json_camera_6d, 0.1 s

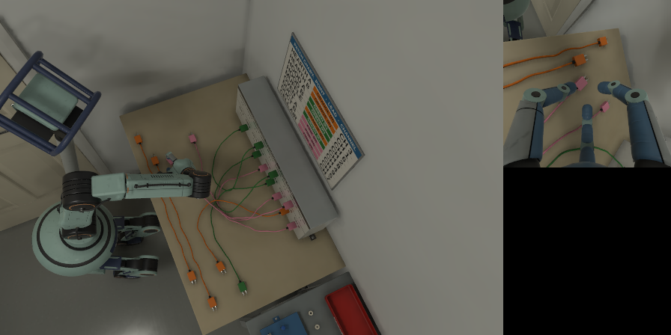R -294 -15 1464, -51 -28 82, 48 -88 0, 39, tips 0 -27 146, 23 14 147, -24 14 147. Base. Camera 1478, 8 -35 -93
{"arm": {"position": [-0.294, -0.015, 1.464], "rotation": [-0.718, -0.389, -0.577, 0.478, -0.878, -0.003], "gripper": 0.039, "thumb": [0.000, -0.027, 0.146], "index": [0.023, 0.014, 0.147], "middle": [-0.024, 0.014, 0.147]}, "base": [0.000, 0.000, 0.000]}

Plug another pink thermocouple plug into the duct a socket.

{"arm": {"position": [-0.300, -0.020, 1.500], "rotation": [-0.726, -0.373, -0.577, 0.460, -0.888, -0.004], "gripper": 0.039, "thumb": [0.000, -0.028, 0.146], "index": [0.023, 0.014, 0.147], "middle": [-0.024, 0.014, 0.147]}, "base": [0.000, 0.000, 0.000]}
